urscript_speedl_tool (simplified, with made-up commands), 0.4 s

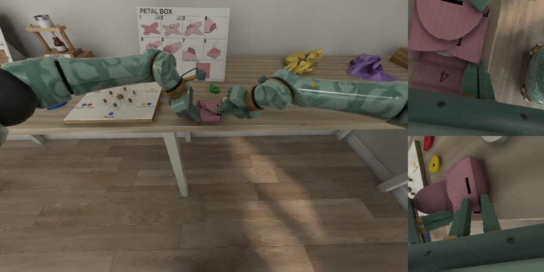R 68 334 419, -55 68 49, 78 62 1, 17. L -24 356 406, 44 90 7, 1 7 -100, 1. Base. Head -1 48. Camera 378, 0 75 67, 100 0 0

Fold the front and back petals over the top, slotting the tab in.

right: speedl(in_tool([-0.002, 0.000, 0.002, 0.00, 0.00, 0.00]), a=5)
right: rq_move(218)
left: speedl(in_tool([0.000, 0.000, 0.000, 0.00, 0.00, 0.00]), a=5)
left: rq_move(255)
set_base([0.000, 0.000, 0.000])
set_head([0.00, 0.00])
